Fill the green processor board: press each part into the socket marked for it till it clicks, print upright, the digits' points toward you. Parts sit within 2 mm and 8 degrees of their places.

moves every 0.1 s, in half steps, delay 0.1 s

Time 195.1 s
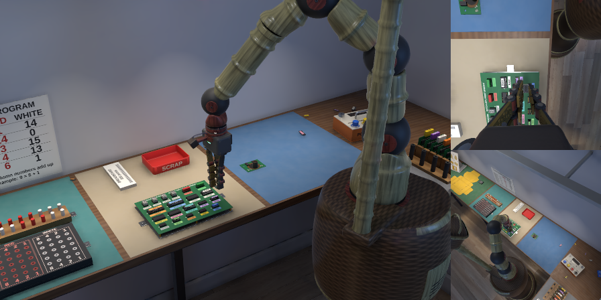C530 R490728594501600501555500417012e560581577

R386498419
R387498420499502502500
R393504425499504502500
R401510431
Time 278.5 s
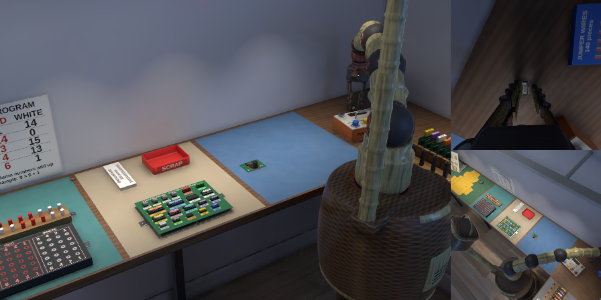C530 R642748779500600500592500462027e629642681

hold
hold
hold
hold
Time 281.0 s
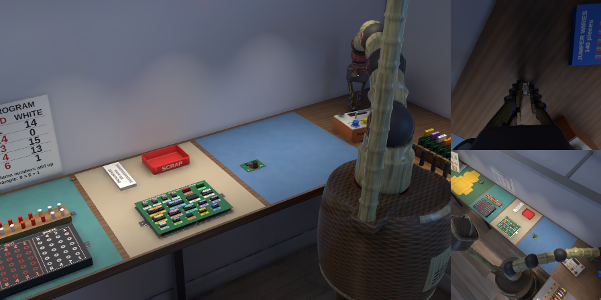C530 R642748779500600500592500462014e629641681

hold
hold
R498464496
R495430491500502500500
R480394477500504500500
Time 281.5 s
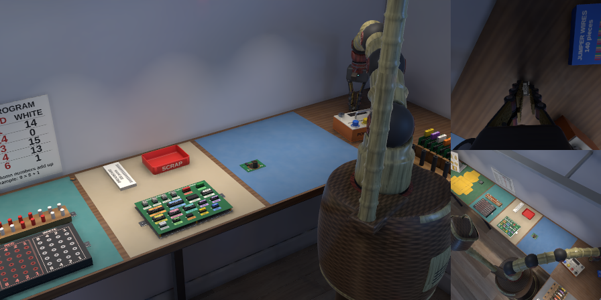C530 R642747779500600500592500462013e629640680

R461390453500506500500
R435400430500506500500
R419420412499508502500
R409446402497508500500
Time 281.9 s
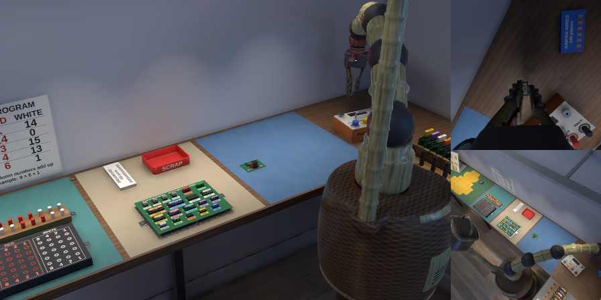C530 R635727772500600502591500459013e624620672

R409462402497508500500
R408478401497510500500
R406486399499510502500
R403494394499510502500
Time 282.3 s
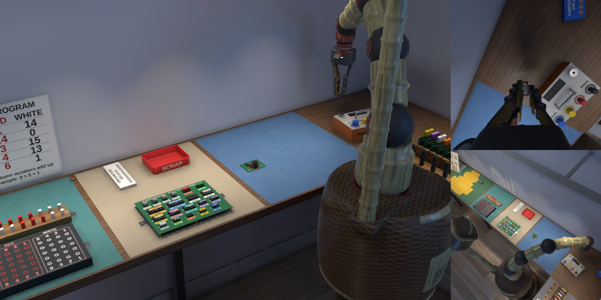C530 R617718753501600502589500454013e615601658

R400496392499510502500
R401496393497510500500
R403496397497510500500
R403498397496512502500
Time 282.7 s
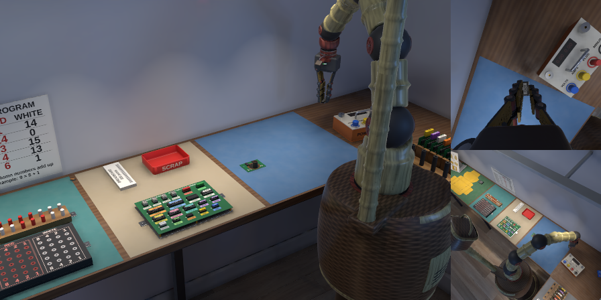C530 R597718733501600502585500448013e607590644

R403498394498512503500
R403498394499512502500
R404496395499512502500
R402498396499512502500
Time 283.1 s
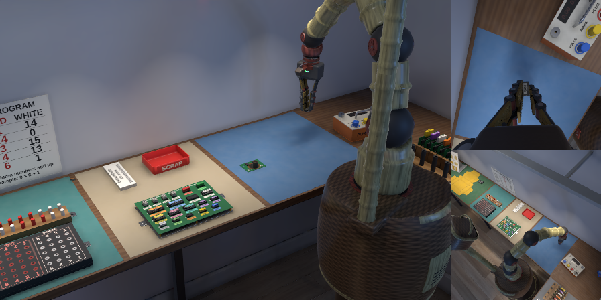C530 R577718712501600501581500441013e599584632

R400496394499512502500
R402498396499512502500
R403496397499512502500
R402498396499512502500
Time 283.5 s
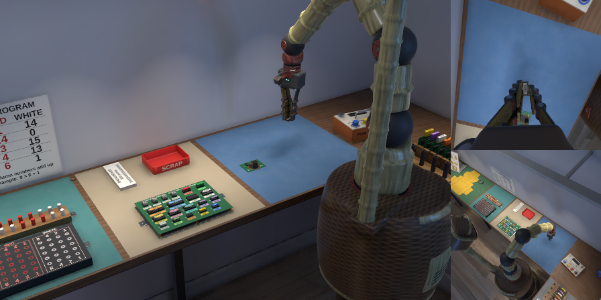C530 R557718692501600501575500434013e592580620

R400498394499510502500
R402498396499510502500
R403496397498512503500
R403496397496512502500
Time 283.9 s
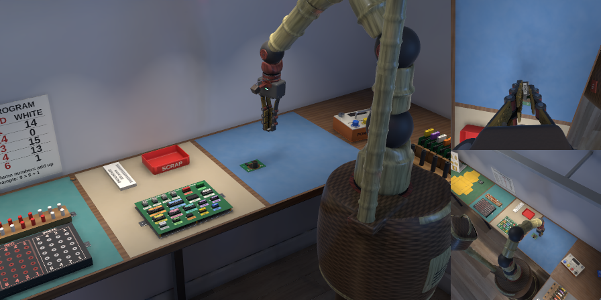C530 R538718672501600502570501429013e586578611

R402498396496512502500
R403500397499510502500
R405498398499510502500
R406496399499510502500
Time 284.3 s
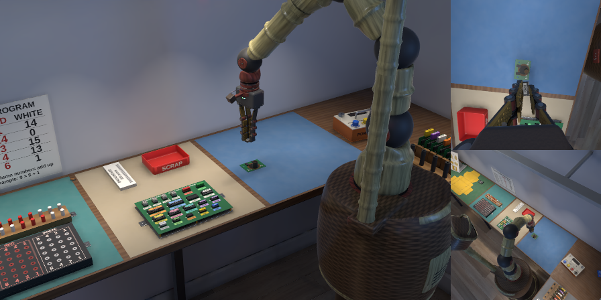C530 R518718651501600501564500423013e579578603

R405496401498510503500
R403500400498510503500
R400502397498508503500
R403508397499508502500
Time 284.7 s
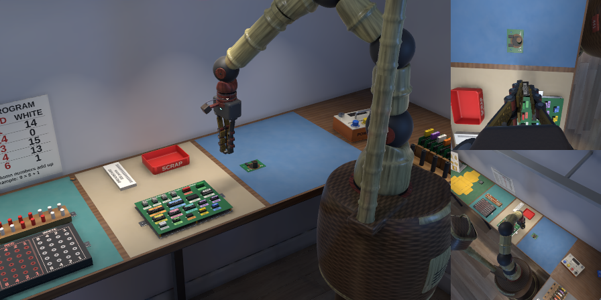C530 R499718631501600502559501419013e570580597

R405518401499508502500
R414536409499508502500
R426554420498506503500
R447566442498504503500
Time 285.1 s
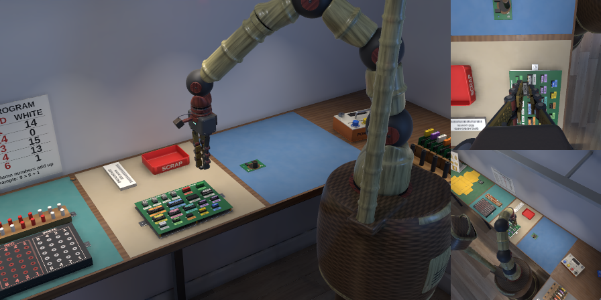C530 R480722612501600502554501416013e557585590

R466568465
R484556485499502502500
R495540493
R500522500
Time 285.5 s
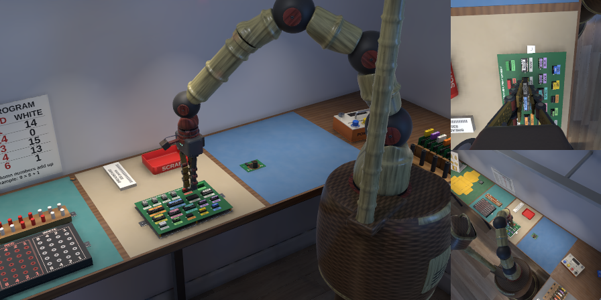C530 R471736603501600501553500415013e546594588

R503512500
hold
R503500500
hold
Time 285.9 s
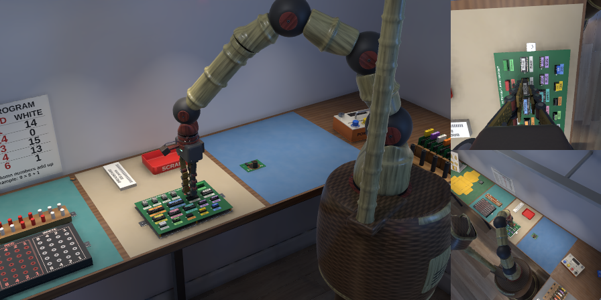C530 R471739603501600501552500415013e544596588

hold
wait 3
R505496504
hold
R505498504
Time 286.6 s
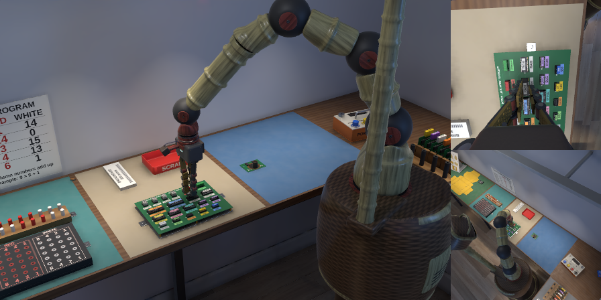C530 R471739603501600501552500415013e544596588

hold
hold
hold
hold
hold
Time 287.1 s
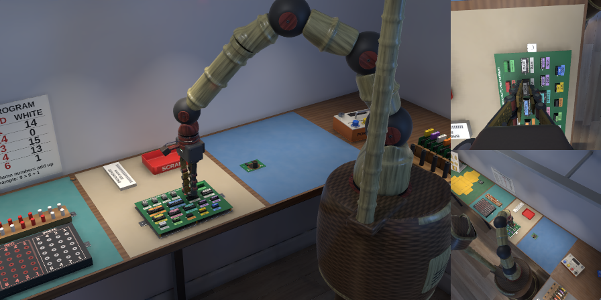C530 R471740604501600501552500415013e544596589

hold
R503502500
R504506501502500501500
R504510501
R503506500
R503506500
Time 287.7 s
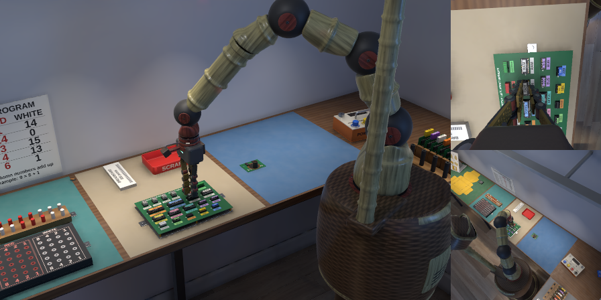C530 R471741604500600501552501415013e544597589

R503504500
R503508500
R503512500
R503518500
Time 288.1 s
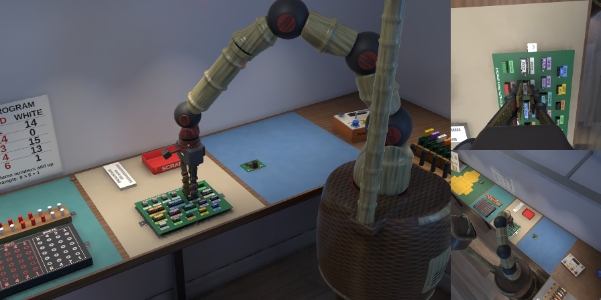C530 R471742604500600501552501415013e543597589

R503524500
R503530500
R503532500
R503524500
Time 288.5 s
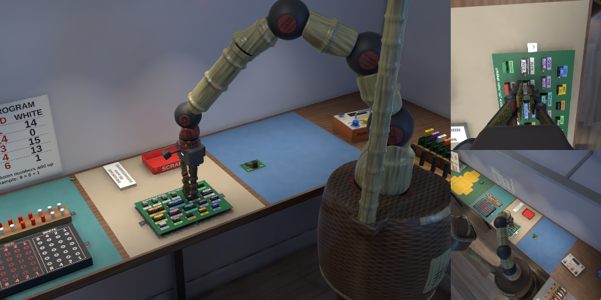C530 R471743604500600501552501415013e542598589

R503512500
R503504500
R503496500
R503494500
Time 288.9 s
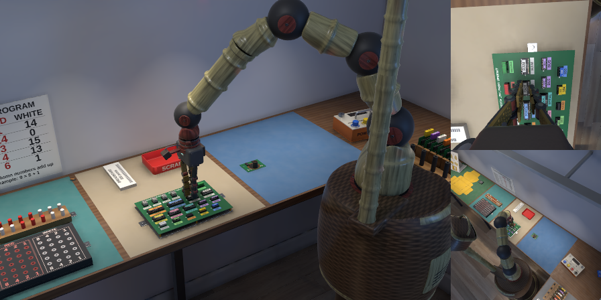C530 R471743604500600501552501415013e542598589

R503492500
hold
hold
R503494500
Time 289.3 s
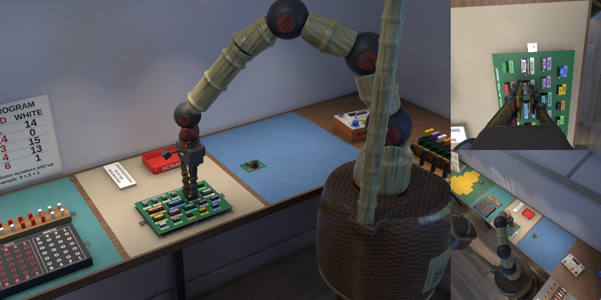C530 R471743604500600501552501415013e543597589

R503496500500500500510
R503496500500500500509
hold
hold
hold
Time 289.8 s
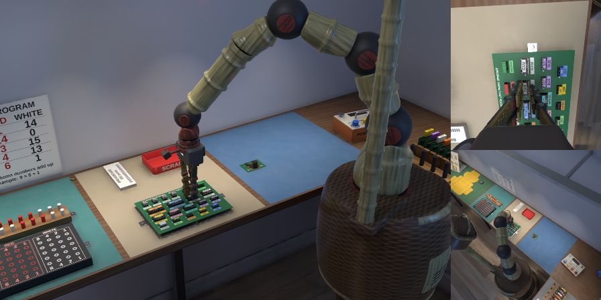C530 R471743604500600501552501415017e543597589

hold
R503494500
R503476502
R501454506
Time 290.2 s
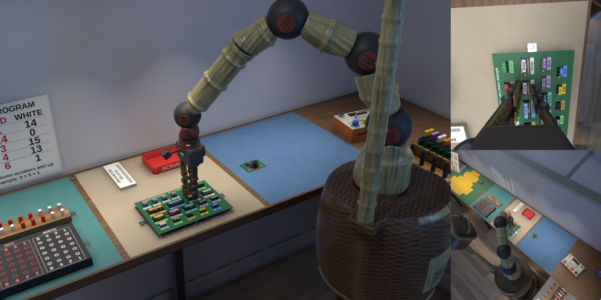C530 R471742603501600501552501415022e543597589

R494440523499500502500
R488444544497500500500
R483462556
R483484553
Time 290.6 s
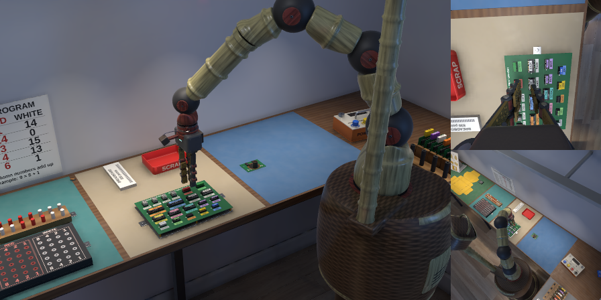C530 R470732609500600500552500415022e547593590

R489498540
R492498529
R498494516
R501496508
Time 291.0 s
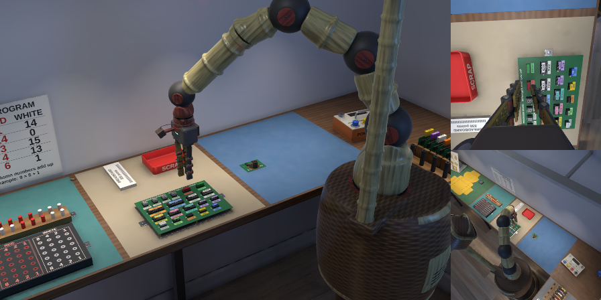C530 R467731617500600500552500415022e545595595

hold
hold
hold
hold
B501505500
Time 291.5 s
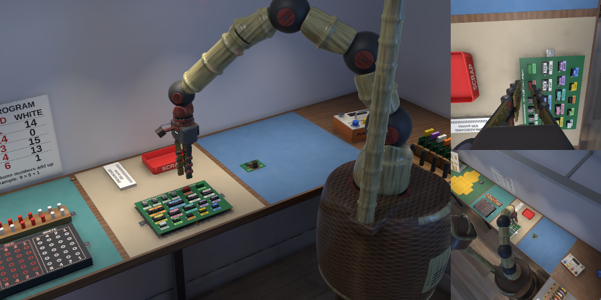C530 R467732618500600500552500415022e545595595

B503514500
R501496498 B505525500
B507535500
B509545500
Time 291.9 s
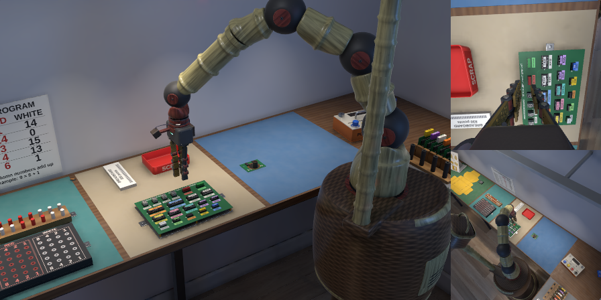C530 R462731614500600500552500415022e541595592

B510553500
B512560500
B513566500
B514570500
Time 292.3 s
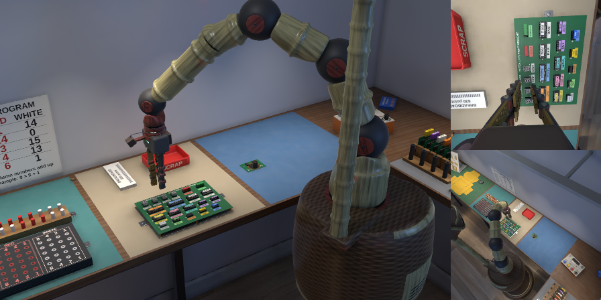C530 R443731601500600500552500415022e524595580

B514571500
B514572500
B514571500
B513568500
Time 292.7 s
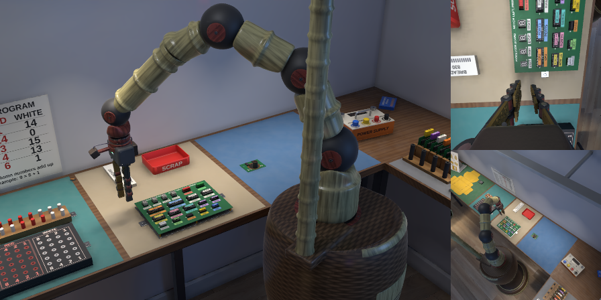C530 R419731584500600500552500415022e501595564

B512563500
B511557500
B510549500
B508540501
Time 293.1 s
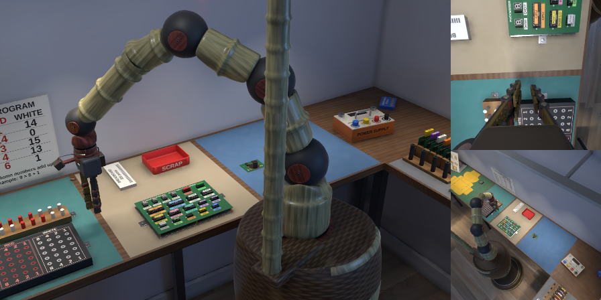C530 R399731569500600500552500415022e480595548

B506530501
B504520500
B502510500
hold
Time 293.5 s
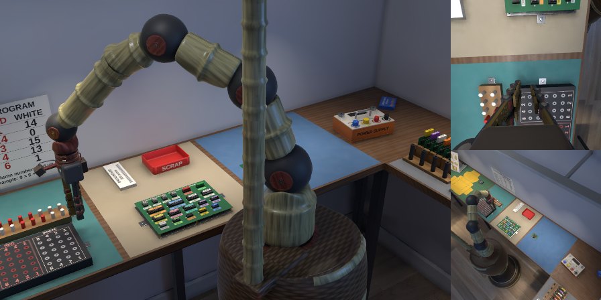C530 R390731563500600500552500415022e469595541

hold
hold
hold
R492494519500488500497
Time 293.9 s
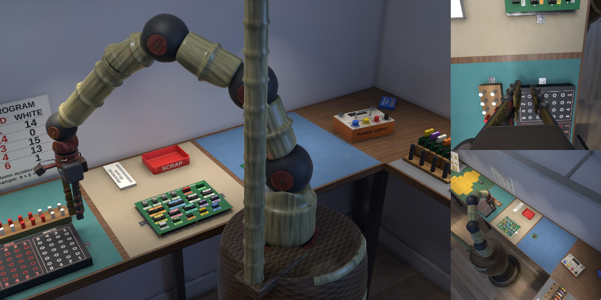C530 R390731563500600500553500415022e468595540

R485488547500472500500
R477488574502450501500
R473492581502434501500
R473496581503424502500
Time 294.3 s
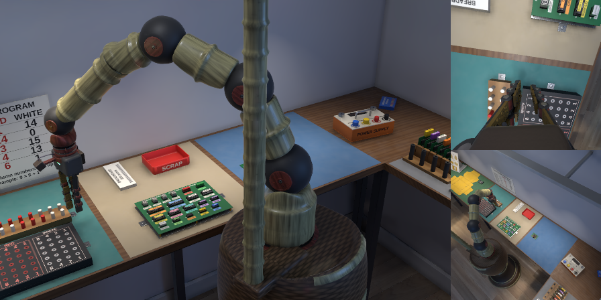C530 R386730573500600501571500430020e466597544

R474496577503422502500
R477496571504422501500
R479494568504422501500
R479496565503422500500
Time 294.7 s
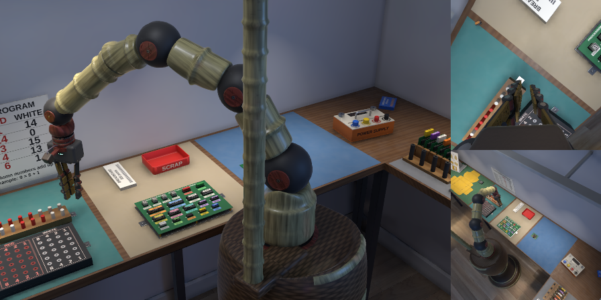C530 R381730588499600502597501476019e463602551

R482496565503422500500
R480496563504422501500
R481498562504422501500
R478496562504422501500
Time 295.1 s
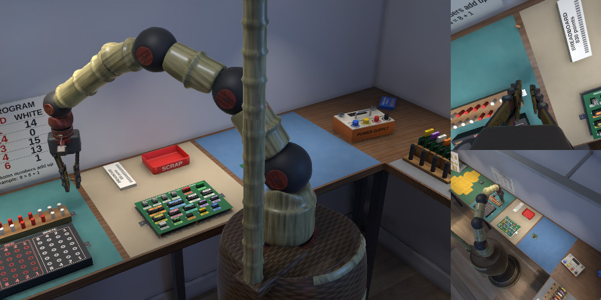C530 R376730601498600503595501530019e460607558

R479496565503422500500
R479496568504422498500
R479496568506422499500
R478500569506422499500
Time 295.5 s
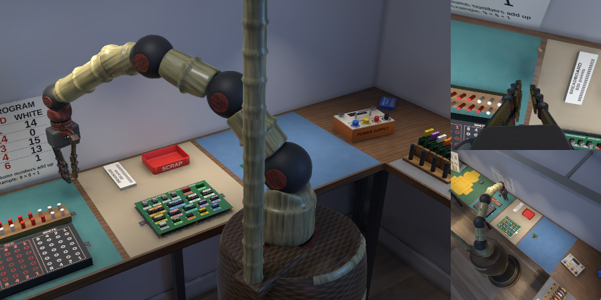C530 R371730614498600504566499575019e457614564

R475500572506424499500
R476508575504428498500
R477516574504434498500
R480530563503448500500
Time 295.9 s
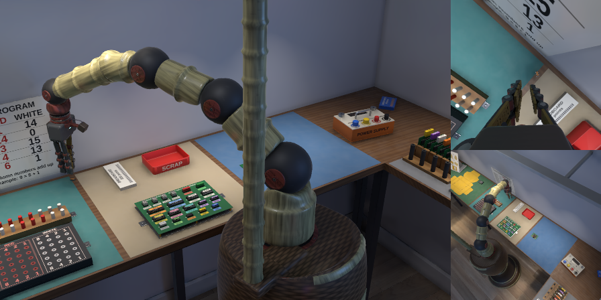C530 R366732629497600505521496598019e453624572

R484538552504466501500
R493540531503484502500
R499534514502494501500
R503520502
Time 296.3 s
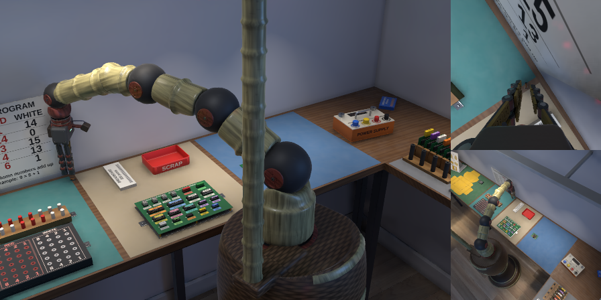C530 R363740638497600505500495600019e450638578

R503510500
hold
hold
hold
